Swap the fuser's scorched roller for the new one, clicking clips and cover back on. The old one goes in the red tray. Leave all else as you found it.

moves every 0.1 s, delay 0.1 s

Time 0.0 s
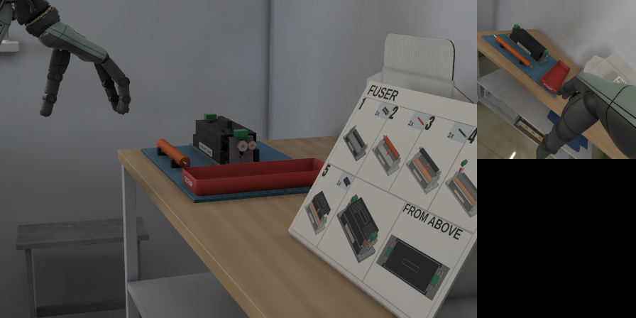C513 R422553591500600500592500540115t519487648i527625649m505626650r484626645e347566569

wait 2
Ri501500500m501500500r500488501
Ri502500500m502500500r500451492
Ri503500500m502500500r502431465
Rm502500500r503443438
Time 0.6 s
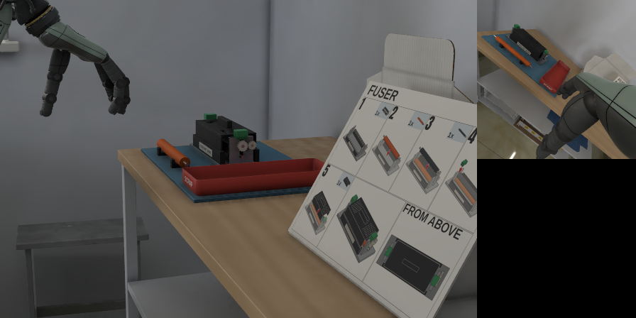C513 R422553591500600500592500540115t519487648i529625649m507626650r483588642e347566569

Rr504475447
hold
hold
hold
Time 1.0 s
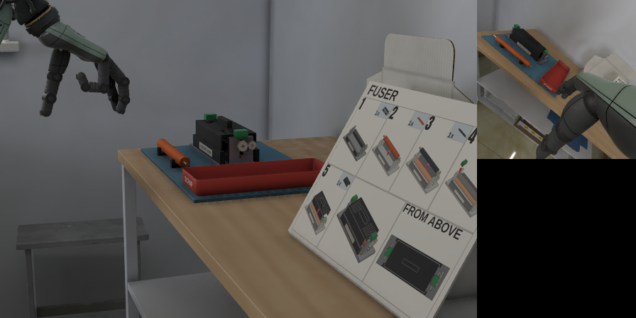C513 R422553591500600500592500540115t519487647i530625649m508626650r487548581e347566569

B503500500
B511500500
B522500500
B532500500
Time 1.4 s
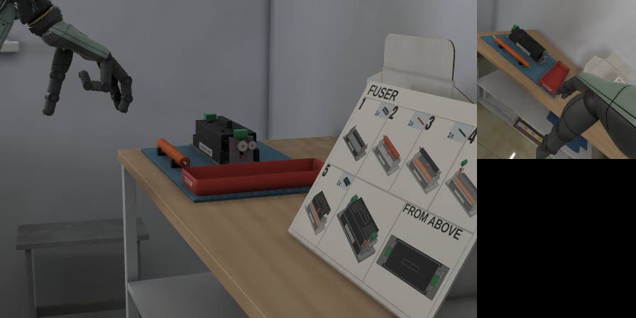C513 R425553592500600500592500540115t519487647i530625649m508626650r487548580e349566570

B541500500
B548500500
B553500500
B556500500
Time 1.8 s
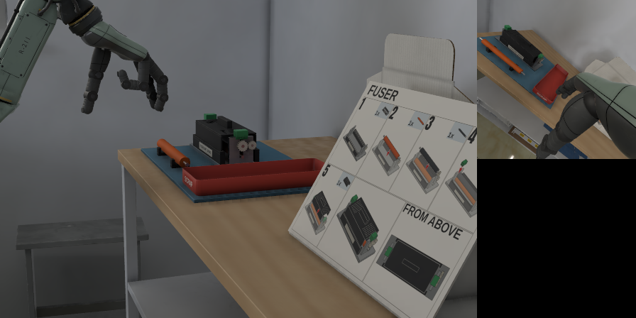C513 R443553600500600500592500540115t519487647i530625649m508626650r487548580e365566577

B557500500
B555500500
B552500500
B546500499
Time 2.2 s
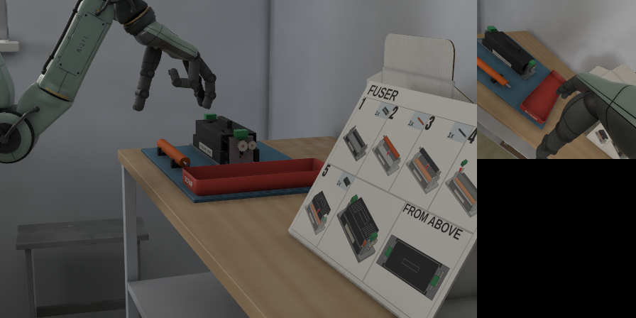C513 R466554611500600500592500540115t519487647i530625649m508626650r487548580e388566587

B539500499
B530500500
B520500500
B509500500
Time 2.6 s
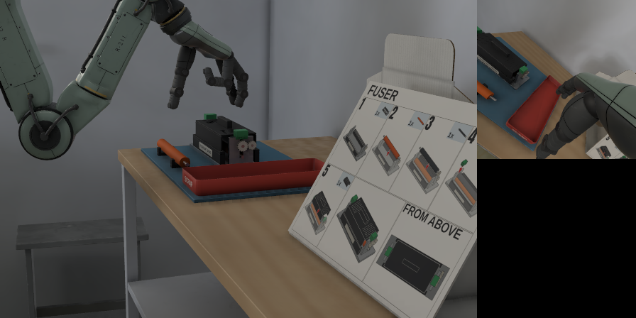C513 R481554617500600500592500540115t519487647i530625649m508626650r487548580e404566594

hold
hold
hold
hold
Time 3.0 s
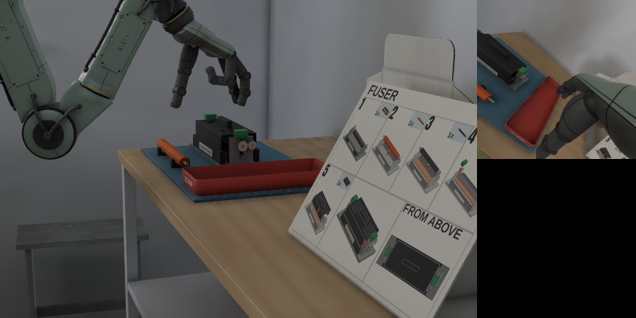C513 R481553617500600500592500540115t519487647i530625649m508626650r487548580e406566595

R502502512501500498500t500501500i500497501m500499500
R501502524502501495500t500504501i500493501m500496500
R501503537503501493500t500507501i500490501m500492500
R502504547503502492500t500509501i500490500m500490500
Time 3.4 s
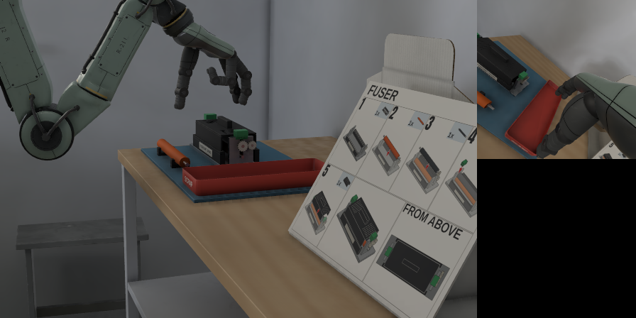C513 R482554624505600502592495539112t520490648i530619650m508623650r487548580e404567597

R503506551503502493500t500510500i500491499m500490500
R504507552503501494500t500510500i500491500m500490500
R504508552502501496500t500511500i500490500m500489500
R504508552502502498500t500511500i500489500m500489500
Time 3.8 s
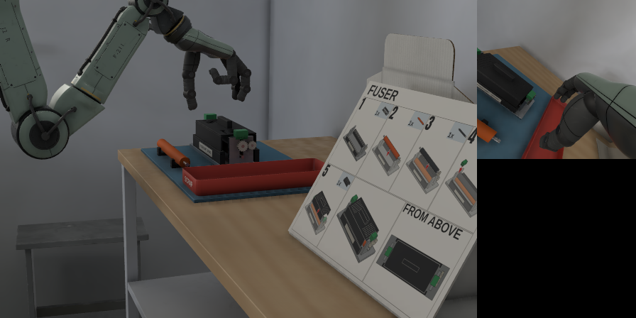C513 R485557650514599505592485536082t520505649i530604650m508607650r487548580e398567604

R505508553t500511500i500489500m500489500
R505509553500501501500t500510500i500490500m500490500
R506510553499502503500t500510500i500490500m500490500
R506510552499502504500t500510500i500490500m500490500
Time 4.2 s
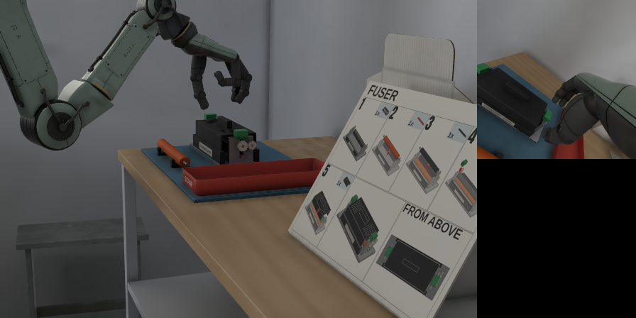C513 R487561670513599504593486534058t520517649i530592650m508595650r487548580e401565612

R506510552499501506500t500509500i500489500m500489500
R506510549498501507500t500510500i500494500m500489500
R505508539498501507500t500509500i500496500m500495500
R504506528499501505500t500503500m500497500
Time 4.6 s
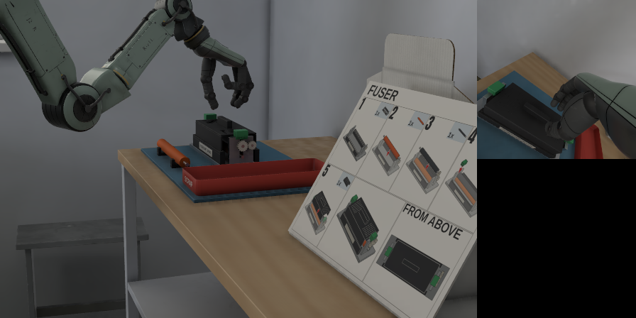C513 R490565692504600501595496532033t520529649i530581650m508581650r487548580e410559626

R502502515500501503500r500501499
R500500504t500504499i500497499m500496499r500501498
Rt500502500i501500500m500499500r500500499
hold
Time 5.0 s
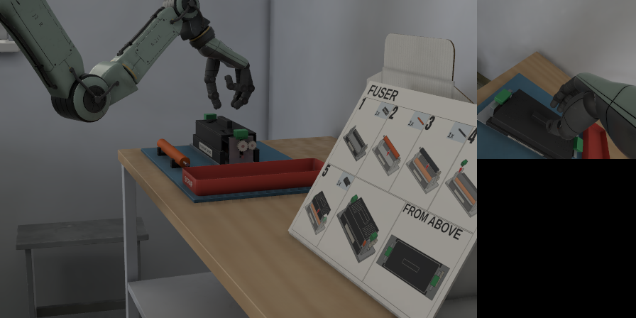C513 R491567698499600500595501531026t520533648i530578650m508578649r487549579e413555631

Ri500501500r500500501
hold
R499504499
R496510498500499499500
R495516498
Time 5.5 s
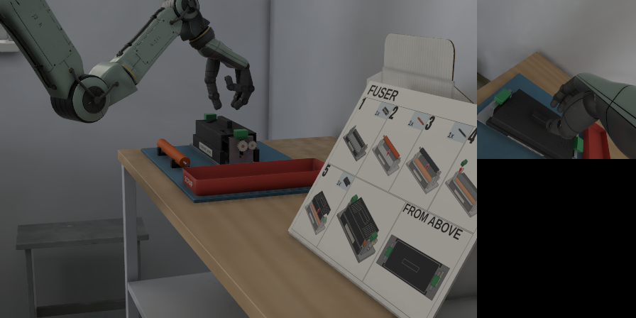C513 R491567697500600500595500531027t520532649i531579650m508579650r487549580e413555631

R498519499
R499518500
R500513500
R500508500500500500500
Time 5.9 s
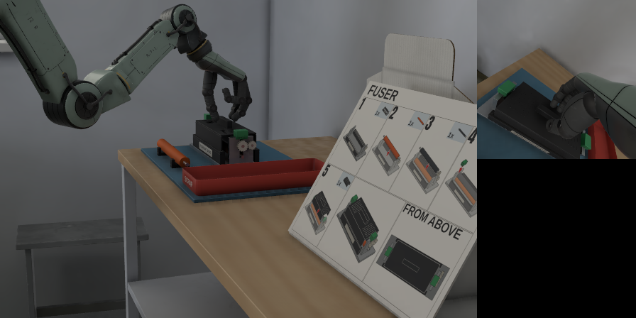C513 R489575697500600500595500532027t520532649i531579650m508579650r487549580e409558628

hold
hold
hold
Rt500504500i500497500m500496500
Rt500506500i500496500m500495500
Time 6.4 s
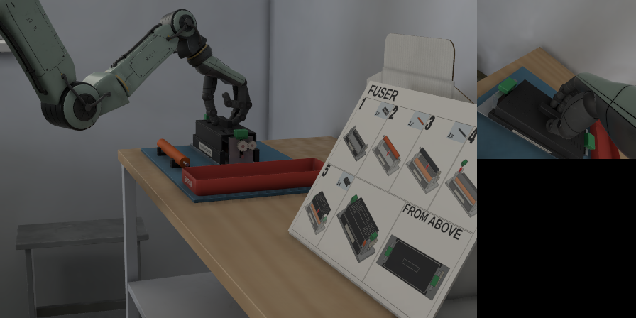C513 R489577697500600500595500532027t520532649i531579650m508579650r487549580e409558627

Rt500506500i500496500m500495500
Rt500505500i500495500m500495500
Rt500505500i500495500m500495500
Rt500505500i500495500m500495500
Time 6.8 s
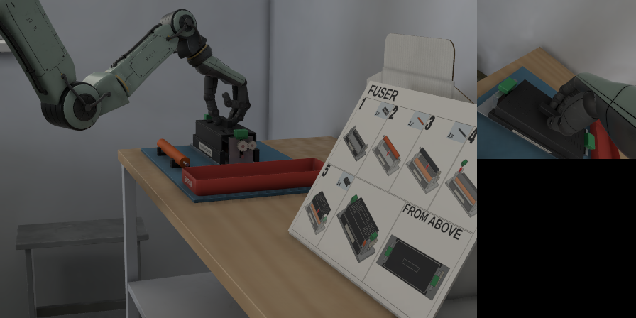C513 R489577697500600500595500532015t520539649i531574650m508573650r487549580e409558627

Rt499500500i500495500m500499500
Rt500507498i500497499m500496498
Rt502521492i498492496m499490495r500500497
Rt504534486i497486494m499484492r500500496
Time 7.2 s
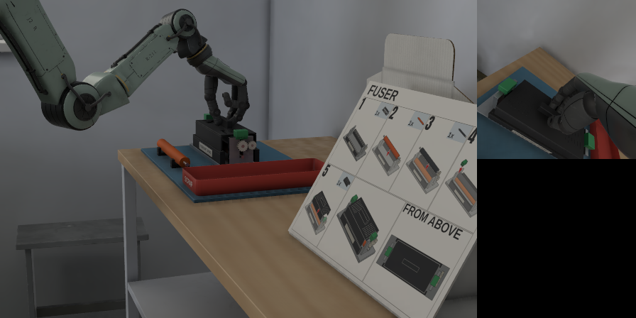C513 R489577697500600500595500532010t520541649i531570650m508570650r487549580e409558627

R500494500t504536483i497484493m499483491
R501482500t504535484r500500497
R501468501i497483493r500500497
R502457502m498482491r500500497
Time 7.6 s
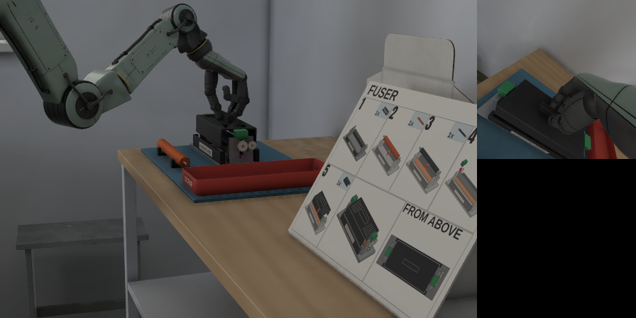C513 R490572697500600500595500532007t520543648i531570649m509570650r487549575e410558628

R508460508r500500497
R517473518r500501497
R525487526
R529498531r500501497
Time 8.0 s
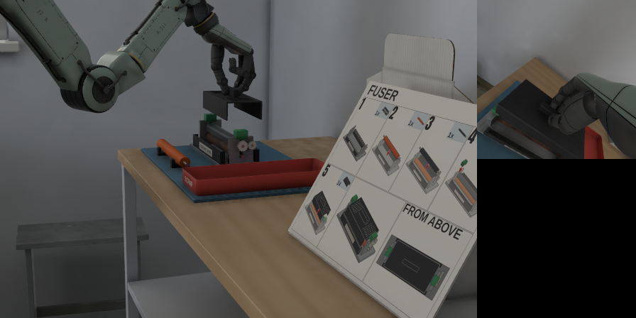C513 R495558702500600500595500532007t520543648i530570649m507570650r487549571e417550636

R530510532
R529522530
R523534524r499502499
R514544515
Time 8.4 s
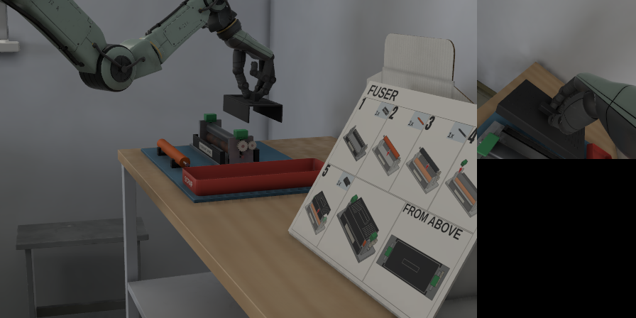C513 R508565716499600499595501532007t520543648i530570649m507570650r487550568e426540644

R506545507
R501540502
R500529500
R500518499
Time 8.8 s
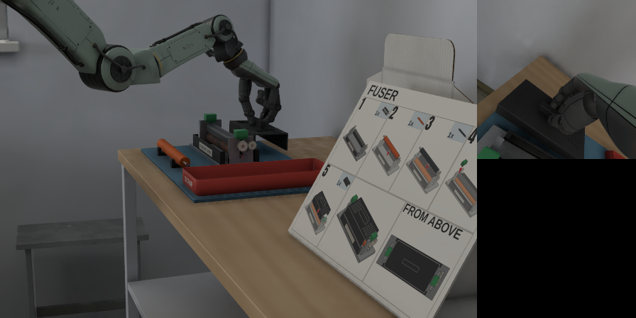C513 R511583719499600499595501532007t520543648i530570649m507570650r486552568e425540644

R500510499
hold
hold
hold
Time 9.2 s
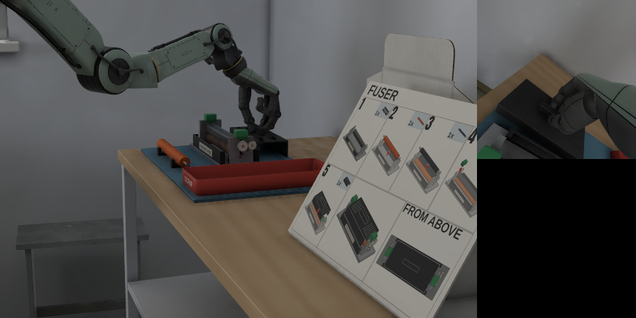C513 R511586719501600500595499532007t520543648i530570649m507569650r486552568e425542643

Rt501518494i499491497m500491496
Rt500501500i500500501m500499500
R500501500t500499500i500501500m500501500
hold
Rt500500499i500501499m500501499
R499499499m500501500
R498490500t500496500i500505500m500505500r500500501
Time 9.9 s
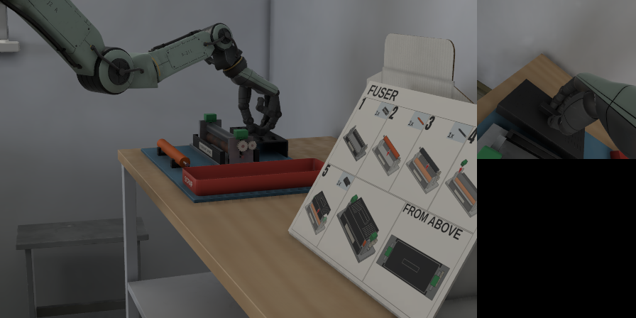C513 R511586719500600500595500532012t520541649i530572650m507571650r486552568e425542643

R496480501t500490500i500510500m500509500r500498505
R488471503t500488500i500512500m501511500r501497508
R477468505t500489500i500510500m501510500r501497508
R466474507t500494500r500499506
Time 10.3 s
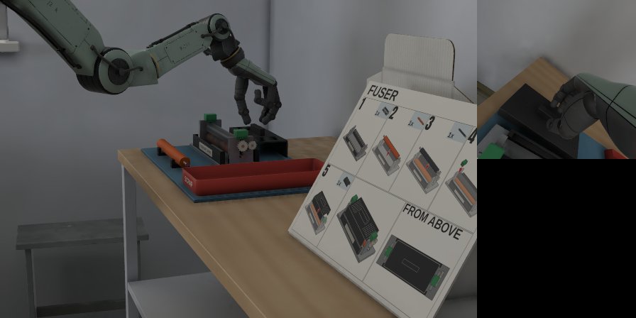C513 R507576720501600500595499532034t519530648i530584649m507582650r487549574e422542644

R458484509i501501500
R454493510r500500502
R456498509
R465500507
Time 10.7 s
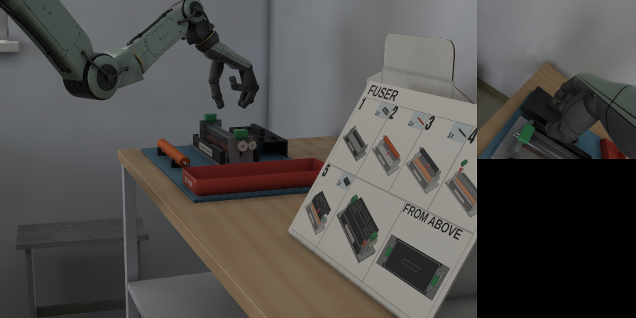C513 R491570723501600501595499532041t519526648i531587650m508587650r486549579e416546645

R475500505
R487501503
hold
R500500500500500501500
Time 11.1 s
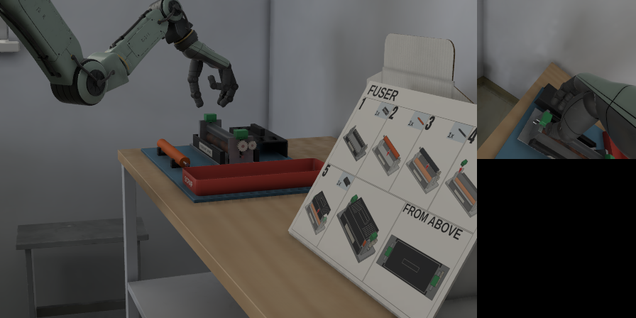C513 R480570726501600500595499532041t519526648i531587650m508587650r487548579e410548646

hold
R500502500
R499510500
R499518500
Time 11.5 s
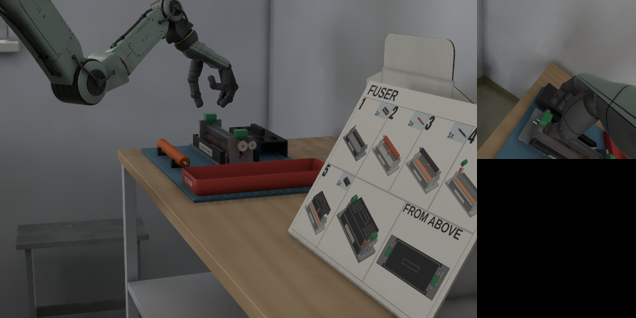C513 R480570726500600500595500532041t519526648i531587650m508587650r487548579e410548646

R499518500
R499514500
R499508499
hold
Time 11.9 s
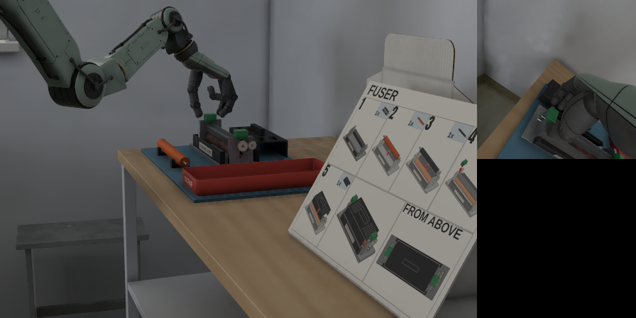C513 R479577726500600500595500532041t519526648i531587650m508587650r487548579e409550644

hold
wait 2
Rt500503500i500498500m500497500
Rt500504500i500496500m500495500
Rt500504500
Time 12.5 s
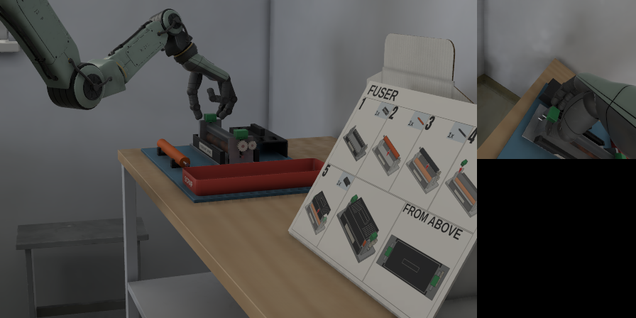C513 R479578726500600500595500532040t519527648i531586650m508586650r487548579e408550644

Rt500503500i500496500m500495500
Rt500503500i500496500m500495500
Rt500503500i500496500m500495500
R500500500t500503500i500496500m500501499
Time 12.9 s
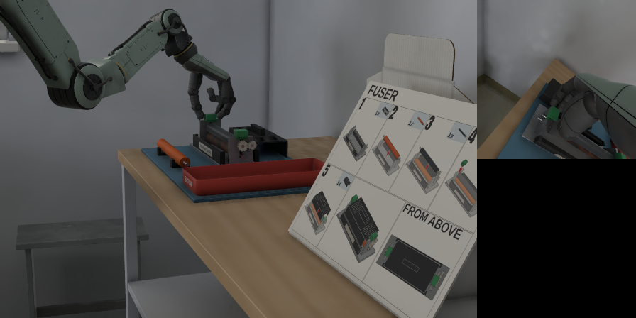C513 R479578726500600500595500532030t520531648i531581650m508580650r487548579e408550644

Rt500503500i500501500m500501499
Rt500505499i499498500m500495499
Rt501518495i498491498m500488497r500500497
Rt503530490i498483495m499483494r500500496
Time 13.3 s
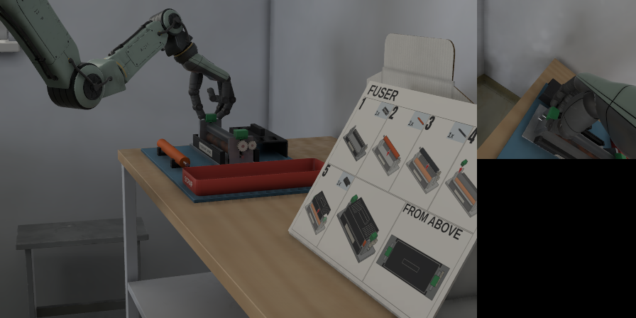C513 R479578726500600500595500532026t520534648i531580650m508579650r487548579e408550644

Rt504533487i498482494m499482492
R500494500t504534487i498482494m499481492r500500497
R500482500r500500497
R501474498r500500497
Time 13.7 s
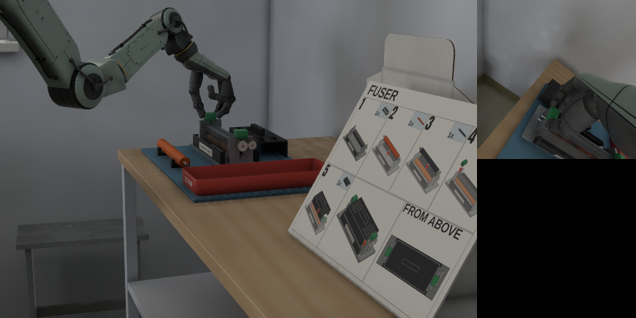C513 R480576726500600500595500532023t520535648i531578650m508578650r487548574e409550644

R504476493r500501497
R512483484r500501497
R522492472
R528499463r500501497
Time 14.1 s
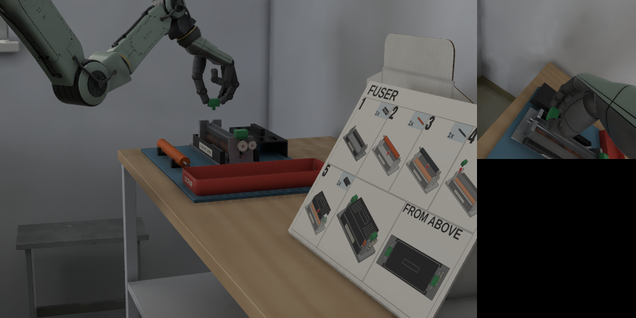C513 R483567721500600500595500532023t520535648i531578650m508578650r487549570e411548644

R531500458
R531500457
R531500457r500502499
R531501457
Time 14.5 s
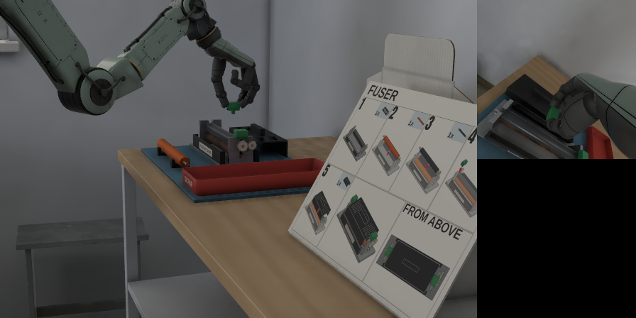C513 R496567702500600500595500532023t520535648i531578650m508578650r487550568e416552635

R532500457
R532500457
R531501457
R529508459
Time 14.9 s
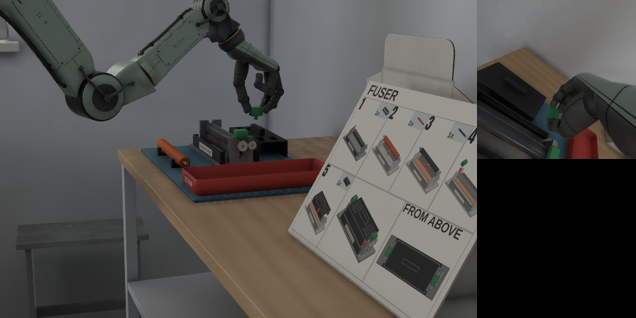C513 R510567682500600500595500532023t520535648i531578650m508578650r487552567e421553626

R527518462
R523530469
R516541479
R508543488
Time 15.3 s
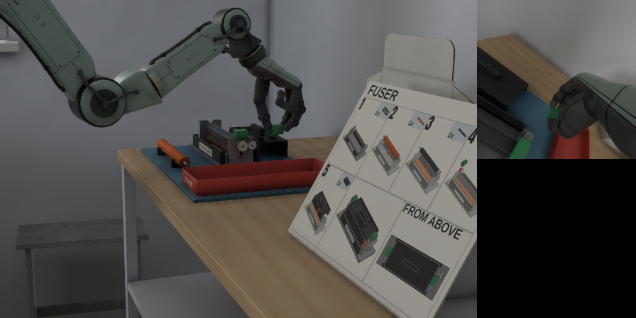C513 R521577666499600500595501532023t520535648i531578650m508578650r487552567e424554617

R502539495
R500529500
R499518501
R500508501
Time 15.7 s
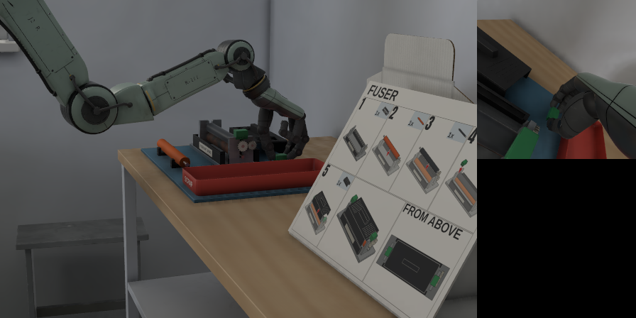C513 R522593664499600500595501532023t520535648i531578650m508578650r487552567e421557614

hold
hold
Rt501518495i499491498m500490497
R500501500t500499500i500499500m500499500
Ri500501500m500501500
